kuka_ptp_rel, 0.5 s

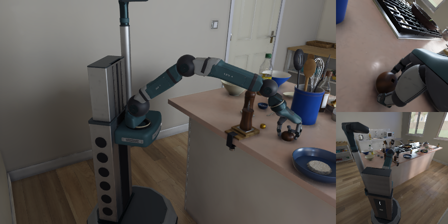R joints 9 40 65 38 7, 771 -93 20, 2 7 -100, 97 -25 0, 32, tips 15 14 124, 15 78 126, 6 44 74. Torso joints 481. Base. Camera 457 -1208 578, -18 90 -41, 98 20 2

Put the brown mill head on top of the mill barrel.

PTP_REL {A1 -0.01, A2 -0.38, A3 -0.99, A4 1.35, A5 0.00}
GRIP(15.2)
SET_thumb({thumb_x 1.1, thumb_y 12.4, thumb_z -2.0})
SET_index({index_x 1.2, index_y -11.4, index_z -2.3})
SET_middle({middle_x 0.0, middle_y 0.1, middle_z -5.0})
